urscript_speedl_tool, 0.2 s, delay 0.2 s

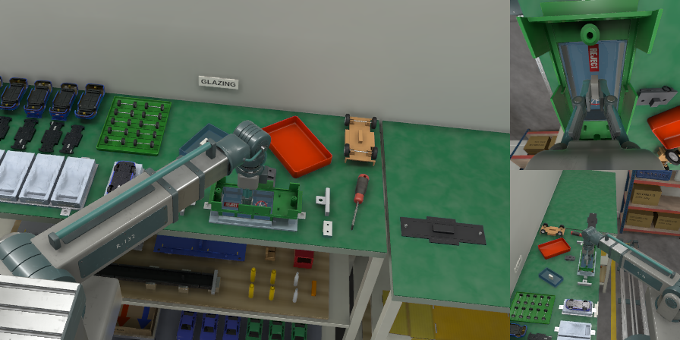R 49 1296 1056, 0 100 0, 9 0 100, 10. Base. Camera 1337, 4 74 67, 100 -5 0

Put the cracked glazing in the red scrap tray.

speedl(in_tool([0.000, 0.000, -0.117, 0.00, 0.00, 0.00]), a=5)
rq_move(233)
set_base([0.000, 0.000, 0.00])
